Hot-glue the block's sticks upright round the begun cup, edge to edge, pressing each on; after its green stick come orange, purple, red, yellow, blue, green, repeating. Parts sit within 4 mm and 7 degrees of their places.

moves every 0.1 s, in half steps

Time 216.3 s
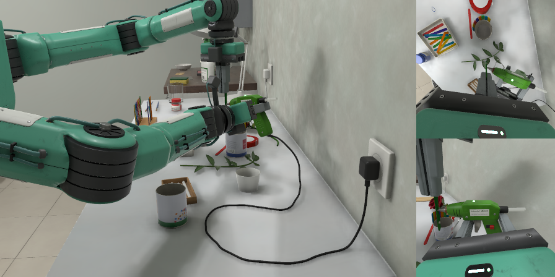C518 R535566511569502572568464436056e462554385 L512558521500600500583500444001e441522580

hold
L497498499
R498498497500500500491
hold
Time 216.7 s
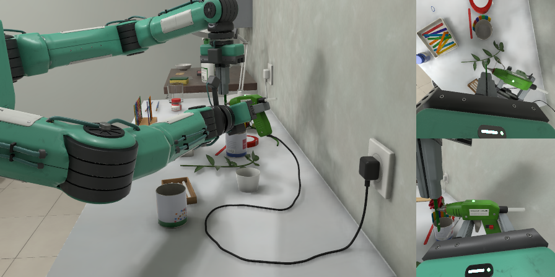C518 R535566510569502572568464436053e462554385 L512559522501600500583500444001e441522580

hold
R497496499
R497496499500500500503 L498498497
L498500497
L496504500
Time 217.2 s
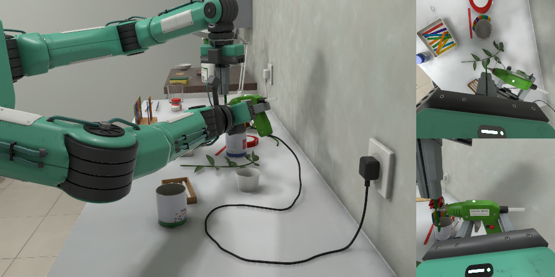C518 R535566511569502572568464436056e462553385 L512559521500600500583500444001e441522580

L485504513500498500500
L477502532500494500500
L476496562500484500500e466498533
L481496587500476500500e457496538
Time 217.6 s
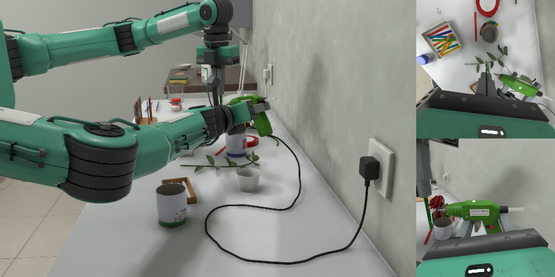C518 R535566511569502572568464436056e462553385 L508560529500600500586500449001e436522585

L487516593500470500500
L491542581500468500500
L496570549500470500500
L499586514500474500500
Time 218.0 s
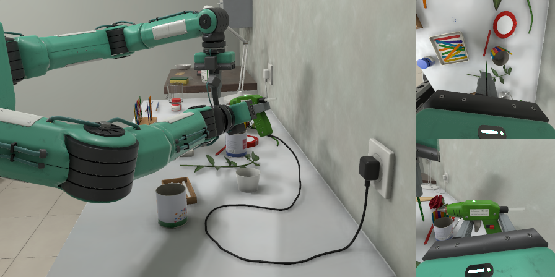C518 R535566511569503572568464436056e462553385 L507569546500600500595500469001e427526593

L508580498500484500500
L514564496500494500500
L514548496e516510488
L511532496e514506488
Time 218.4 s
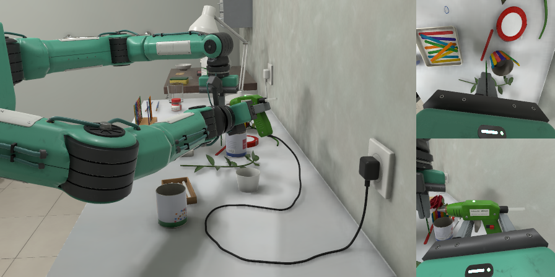C518 R535566511569503572568464436056e462553385 L510585546500600499597500477001e428531592

L507512496
hold
hold
hold
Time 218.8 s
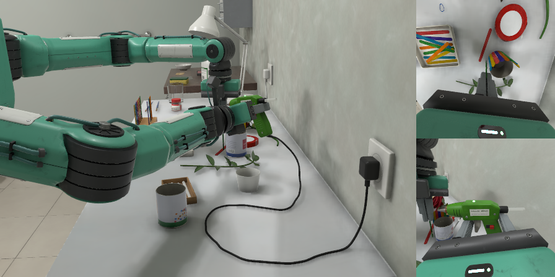C518 R535566511569503572568464436056e461553385 L511587546500600499597500477001e429532591

hold
hold
hold
L502496499500514500500
L504496500500526500500
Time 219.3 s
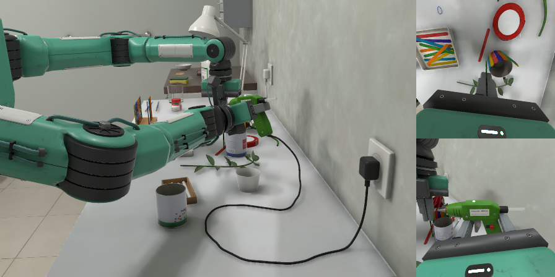C518 R535566511569502572568464436056e461553385 L511586546500600499596500473001e429532591

L506498499500522500500
L504502500500510500500
L500504500500508500500
L498504501500510500500
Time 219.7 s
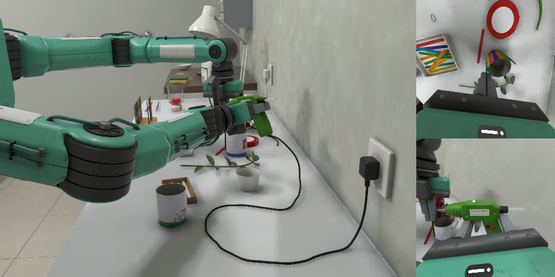C518 R535566511569502572568464436056e461553385 L512587546500600499592500460001e430532590

L499506503502508499500
L499506503
L498506501500496500500
L500506500500488500500
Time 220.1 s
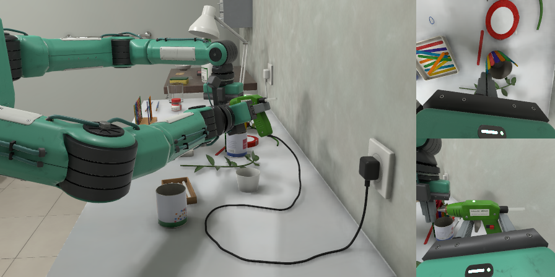C518 R535566511569502572568464436056e461553385 L512589547500600499592500461001e430533590

L502504499500484500500
L502502499500482500500
L501502497500482500500
L501500497500484500500
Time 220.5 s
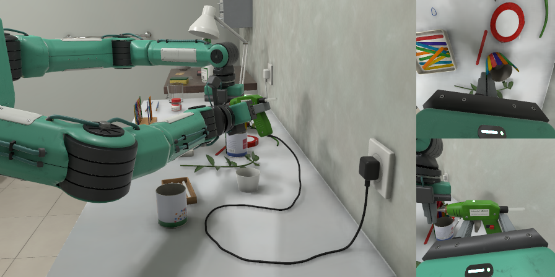C518 R535566511569502572568464436056e461553385 L513590547499600499596500472001e430534590

hold
L499498498500498500529
hold
hold
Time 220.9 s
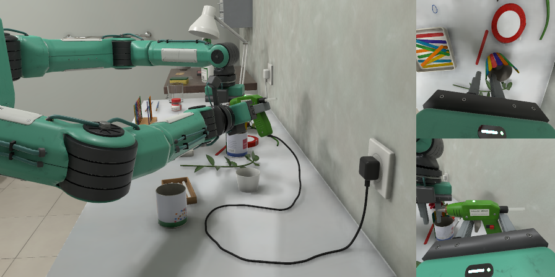C518 R535566511569502572568464436056e461553385 L513591547499600499597501475030e430534590

hold
L497498499
L500504504502498499500
L502514508502496499500
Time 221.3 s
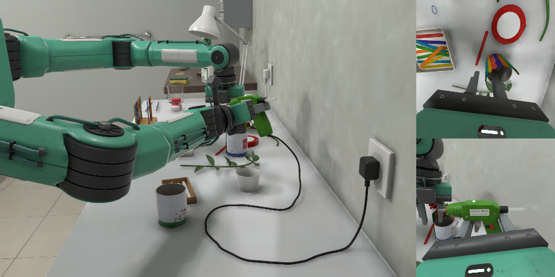C518 R535566511569502572568464436056e461553385 L514592548500600500597500476030e430534590

L504532507502496499500
L502544503
L500536500500498500500e508508493
L497524499e502506496
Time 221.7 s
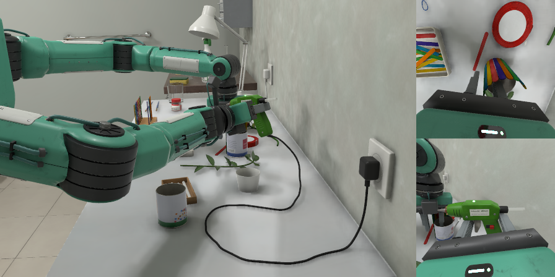C518 R535566511569503572568464436056e461553385 L515600549499600500598501478030e431537589

L497508499e501508497
Le501506497
hold
hold
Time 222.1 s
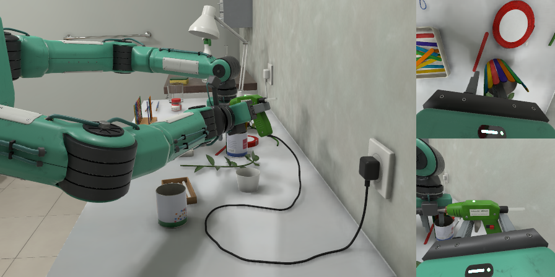C518 R535566511569503572568464436056e461553385 L514601549500600500598500478030e430537589

L499498498500500500477
hold
hold
hold
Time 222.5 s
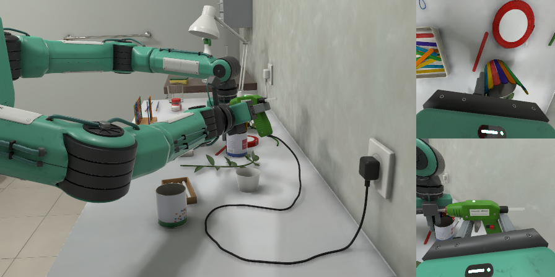C518 R535566511569503572568464436056e461553385 L514601549500600500598500478006e431538589

L497498499502502499500
L498498501502508499500
L497498502500514500500
L498498504500516500500
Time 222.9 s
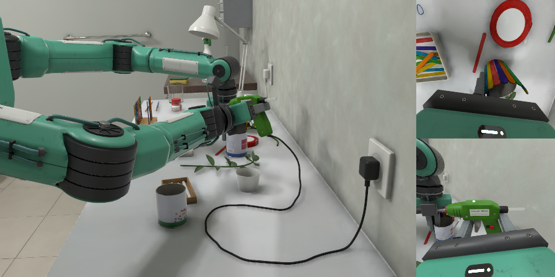C518 R535566511569502572568464436056e461553385 L514601549500600500596500471006e430538589

L498496504500518500500
L498496504500518500500
L498498501500516500500
L497498499500510500500
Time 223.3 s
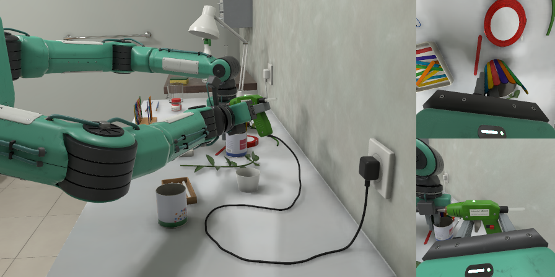C518 R535566511569503572568464436056e461553385 L514601550500600500592500460006e430538590

hold
hold
L499496498502500499514
hold
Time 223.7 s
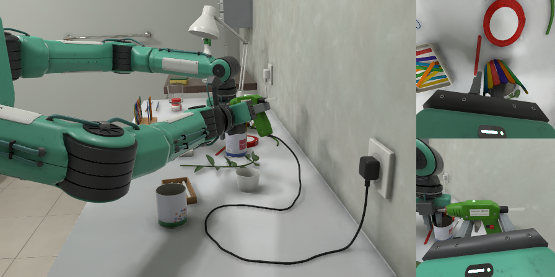C518 R535566511569502572568464436056e461553385 L514601550500600500591500459020e430538590

L499498498500500500500
hold
L497494499
L496482498
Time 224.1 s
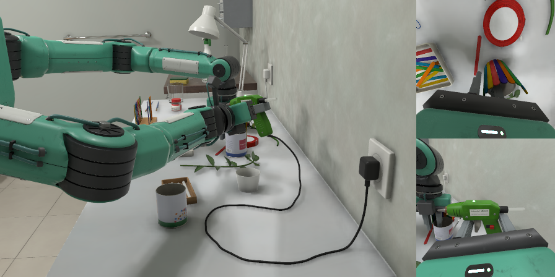C518 R535566511569503572568464436056e461553385 L514601550500600500591500459020e430538590

L498464497
L499434498e506474499
L497408499500498500500e504466500
L494394501500494500500e503462501
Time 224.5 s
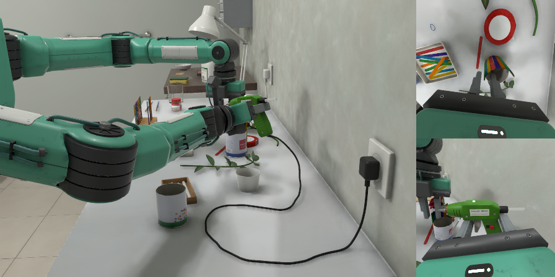C518 R535566511569503572568464436056e461553385 L514588550500600500591500459020e430533590

L487396510500490500497
L463430540502488499500
L438468568503488501500
L424490581501488502500
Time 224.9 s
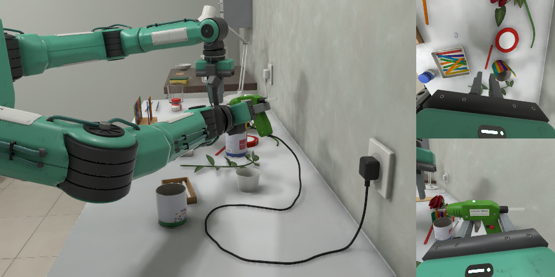C518 R535566511569502572568464436056e462553385 L505573561500600501595500468017e422527596

L421496583500488500500
L422498582500488500500
L424496581500488500500
L424498581501490502500
